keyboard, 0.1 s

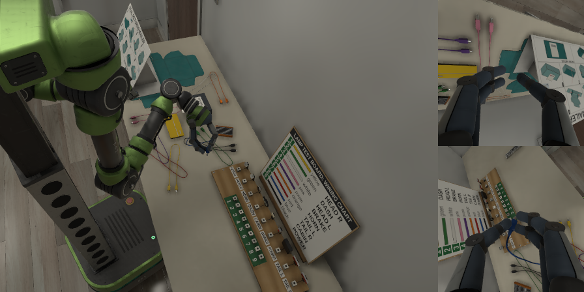R 26 952 683, 31 75 -59, -93 36 -3, 5, tips 0 -7 146, 12 17 147, -12 12 145. L -320 1085 1078, 16 88 45, -52 -32 79, 18, tips 0 18 145, 12 -17 146, -12 -17 146. Base. Camera 1252, 6 81 59, 100 -7 0

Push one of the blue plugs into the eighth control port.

R> w1 x5 L> w1 B -8 -11 0.1
